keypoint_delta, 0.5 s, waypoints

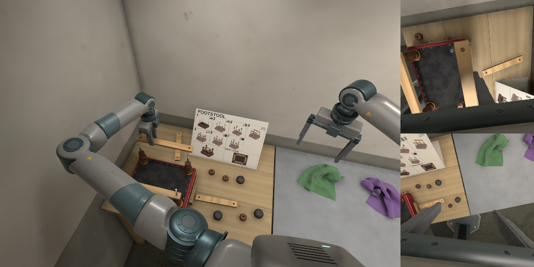R 450 660 488, 0 100 0, 82 0 -57, 128. L -217 904 711, 0 100 0, 24 0 97, 31. Base. Camera 1176, 2 76 64, 100 -3 0

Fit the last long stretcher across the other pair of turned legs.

R500500500 L494500475493499471508499530 B500500500
